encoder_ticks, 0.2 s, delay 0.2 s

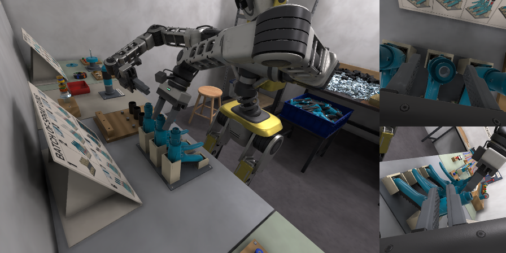R joints 82 71 -104 90 -14 83 0, 364 -231 184, -29 93 -23, 27 31 91, 12. L joints 111 7 -110 111 -105 73 -73, 414 -28 164, 47 0 -88, 0 -100 0, 62. Torso joints 417. Base. Camera 672 426 497, -54 -63 -56, -80 60 8
2985,2853,866,3070,1888,2990,2053,12,3307,2126,794,3309,855,2883,1221,62,417,0,0,2048

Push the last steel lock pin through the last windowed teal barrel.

2893,3123,800,3166,1954,2842,2337,15,3298,2123,786,3308,843,2879,1229,62,417,0,0,2048
